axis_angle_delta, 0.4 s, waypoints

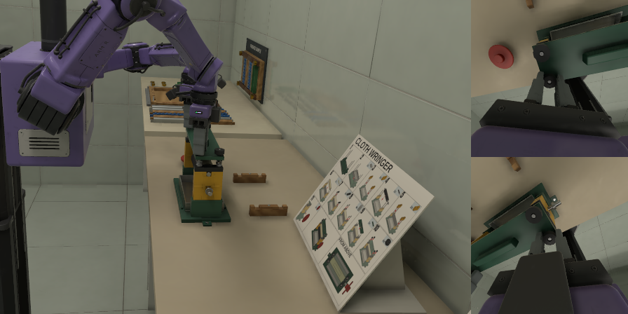R 413 -65 205, -1 0 -100, -33 -94 0, 26. L 414 185 206, 0 0 -100, -41 -91 0, 25. Base. Camera 235 -1285 605, 21 92 -32, 98 -19 8

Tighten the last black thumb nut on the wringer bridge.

right position: 0.1 0.1 0.0; rotation: -0.02 0.00 -1.00 42.4; gripper: 1.6
left rotation: 0.00 -0.01 -1.00 42.1; gripper: 1.6
base: 0.0 0.0 0.0
